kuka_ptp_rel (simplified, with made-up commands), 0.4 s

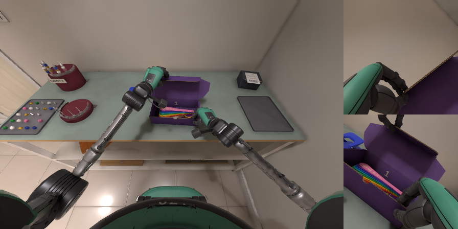R joints 2 40 -28 128 2 -49 47, 452 -113 835, 32 22 -92, 93 12 35, 0, tips 15 38 124, 23 53 126, 6 51 124, -10 43 56, -22 41 51. L joints 24 20 -30 106 0 -24 26, 607 33 969, 72 -32 -62, -56 26 -78, 2, tips 17 -39 122, 24 -56 125, 7 -57 127, -10 -43 56, -22 -42 51. Torso joints 258. Base. Head 0 46. Camera 125 0 1304, 61 0 -79, 0 -100 0

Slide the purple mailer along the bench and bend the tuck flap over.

L: PTP_REL {A1 -0.01, A2 -0.04, A3 -0.01, A4 -0.14, A5 -0.04, A6 0.13, A7 0.00}
L: GRIP(0.0)
L: SET_thumb({thumb_x -0.8, thumb_y 4.3, thumb_z 0.9})
L: SET_index({index_x 0.8, index_y -1.8, index_z 0.5})
L: SET_middle({middle_x 0.3, middle_y -1.5, middle_z 0.9})
